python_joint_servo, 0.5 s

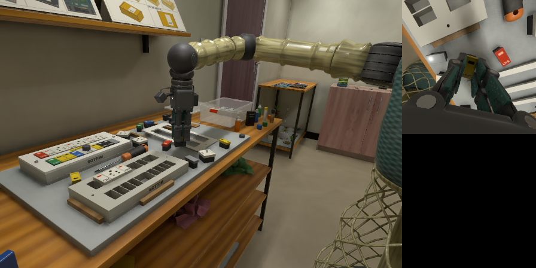R joints 98 59 78 108 93 85 43, 708 -319 875, 0 0 -100, 8 -100 0, 19. Torso joints 567. Base. Camera 841 388 1138, -26 -91 -34, -97 25 5
arm.servo_j([1.718, 1.036, 1.367, 1.889, 1.620, 1.477, 0.759])
arm.gripper.move(0.019)
torso.move(0.567)
base.move(0.000, 0.000, 0.000)

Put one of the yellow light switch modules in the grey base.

arm.servo_j([1.715, 0.886, 1.381, 1.792, 1.643, 1.479, 1.190])
arm.gripper.move(0.010)
